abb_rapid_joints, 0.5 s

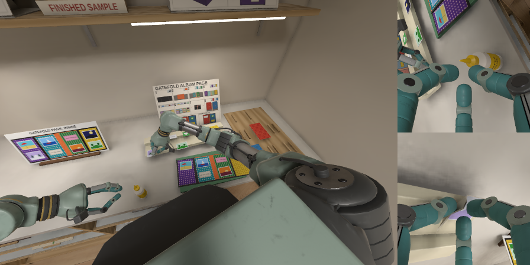R joints 47 17 -51 77 88 -91 -10, 565 -17 63, 10 46 -88, 19 86 47, 13, tips 0 -17 146, 11 6 144, -11 6 144. L joints 61 68 -85 126 108 -43 32, 375 155 177, 10 -74 -67, -90 21 -37, 14, tips 0 15 147, 13 -7 147, -14 -7 147. Torso joints 492. Base. Head -29 49. Camera 96 -34 685, 58 -32 -75, -48 -88 0
T_ROB_R: MoveAbsJ [47.2,16.5,-50.5,77.1,87.8,-90.9,-9.7], vmax, fine, tool0;
T_ROB_R: g_MoveTo 12.5;
T_ROB_R: Set_thumb [0.0,-17.4,145.8];
T_ROB_R: Set_index [10.8,6.1,143.5];
T_ROB_R: Set_middle [-11.2,6.4,143.6];
T_ROB_L: MoveAbsJ [61.0,68.4,-84.5,126.3,108.2,-42.8,31.8], vmax, fine, tool0;
T_ROB_L: g_MoveTo 14.0;
T_ROB_L: Set_thumb [0.0,14.6,146.8];
T_ROB_L: Set_index [13.2,-7.2,146.8];
T_ROB_L: Set_middle [-13.5,-7.4,146.5];
Set_torso [492.3];
Set_base [0.0,0.0,0.0];
Set_head [-28.5,48.7];

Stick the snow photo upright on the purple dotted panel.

T_ROB_R: MoveAbsJ [49.9,17.4,-49.9,81.3,91.5,-96.4,-3.7], vmax, fine, tool0;
T_ROB_R: g_MoveTo 9.5;
T_ROB_R: Set_thumb [0.0,-14.8,145.0];
T_ROB_R: Set_index [10.4,5.9,144.8];
T_ROB_R: Set_middle [-10.2,6.0,144.6];
T_ROB_L: MoveAbsJ [61.0,68.4,-84.5,126.1,108.4,-42.9,31.6], vmax, fine, tool0;
T_ROB_L: Set_index [13.5,-7.4,146.4];
T_ROB_L: Set_middle [-14.0,-6.8,146.3];
